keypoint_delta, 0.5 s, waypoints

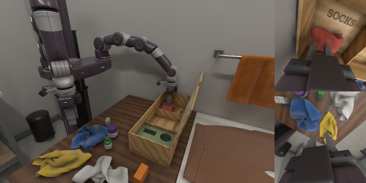R -281 341 471, 0 100 0, 27 0 -96, 36. L 237 454 853, 3 100 5, -34 6 -94, 28. Base. Camera 532, 0 41 91, 100 1 0

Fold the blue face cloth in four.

R500500500 L500446489500500493507500500 B500500500
